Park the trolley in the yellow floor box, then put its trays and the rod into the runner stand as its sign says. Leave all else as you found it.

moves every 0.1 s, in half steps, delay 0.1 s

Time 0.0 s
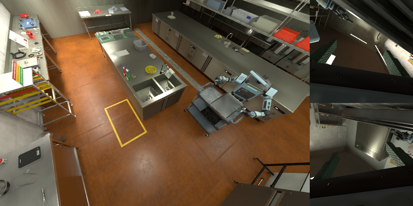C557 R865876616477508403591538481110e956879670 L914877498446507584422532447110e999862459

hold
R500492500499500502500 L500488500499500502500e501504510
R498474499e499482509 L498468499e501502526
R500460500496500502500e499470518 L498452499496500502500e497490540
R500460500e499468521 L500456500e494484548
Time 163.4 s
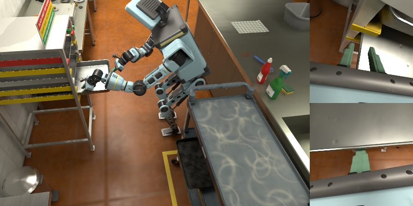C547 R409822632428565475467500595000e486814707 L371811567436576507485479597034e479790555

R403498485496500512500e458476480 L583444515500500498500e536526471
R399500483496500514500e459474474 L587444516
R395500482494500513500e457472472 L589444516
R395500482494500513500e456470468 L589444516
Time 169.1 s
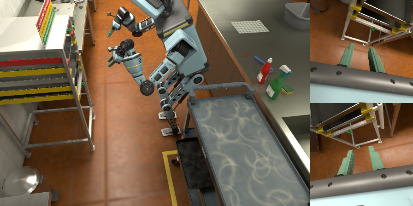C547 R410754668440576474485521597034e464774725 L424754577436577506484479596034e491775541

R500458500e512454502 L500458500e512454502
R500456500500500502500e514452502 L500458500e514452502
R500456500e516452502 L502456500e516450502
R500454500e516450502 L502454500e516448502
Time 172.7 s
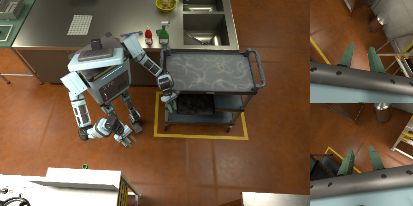C560 R453837365554577467429521432034e364848389 L520837429531577444430479432034e501849511

B515499572
B514498567
B514498563
B513498557
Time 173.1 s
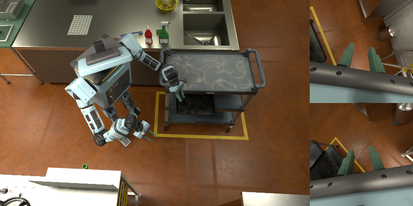C560 R484837375560577479445521419034e393848380 L536837452542577452446479419034e500849529

B511499550
B509499542
B507499535
B506499527
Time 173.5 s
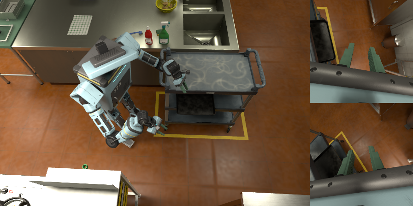C560 R503837386563577488457521412034e414848377 L544837470548577459458479412034e496849541

B504499519
B502500510
B501500504
B503497504
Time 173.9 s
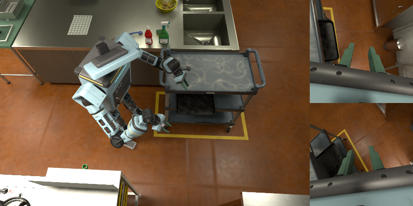C560 R510837390563577491462521410034e422848377 L545837476550577461463479410034e494849546

B505494509
B508491516
B512488522
B515485527
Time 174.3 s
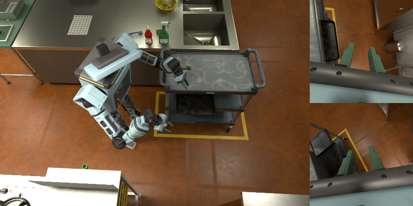C560 R514837390564577493465521409034e426848375 L547837477552577463466479408034e494849545

B518483532
B520480537
B523477541
B526475545
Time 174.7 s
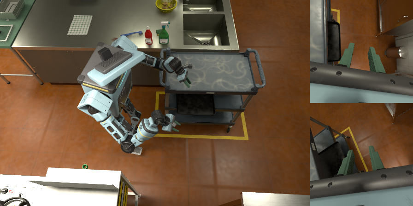C560 R528836392564577500475521406034e441848368 L551837481555577468475479405034e492849544

B528473550
B530471554
B532469558
B534468560
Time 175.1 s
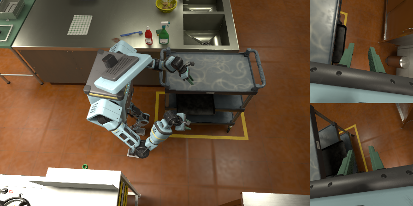C560 R548836396563577509489521403034e465848359 L558837488559577477490479403034e489849541

B536467563
B538466566
B538465567
B539464569
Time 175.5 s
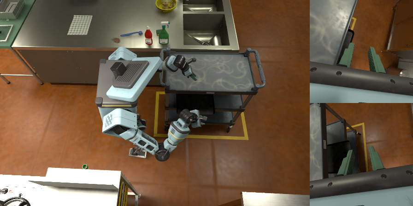C560 R572837406560577521508521403034e497848354 L564837499563577489509479403034e487849538

B539463570
B539463569
B540462570
B540463570
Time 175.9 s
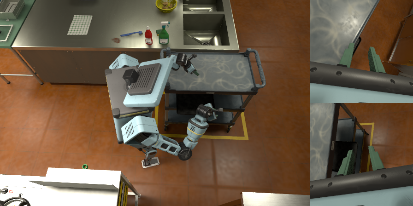C560 R595836422554577534528521406034e533848356 L568836511564577502529479407034e484849533

B540464570
B538465567
B537465566
B536466564
